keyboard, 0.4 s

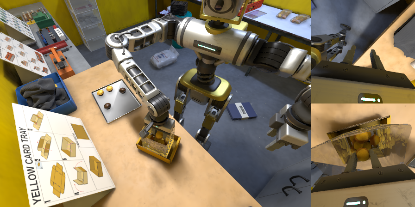R -7 603 301, 0 100 0, -89 0 45, 36. L 358 478 208, 0 100 0, -47 0 -89, 44. Base. Camera 689, -3 79 62, 100 4 0

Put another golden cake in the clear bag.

R> a1 r11 s1 z16
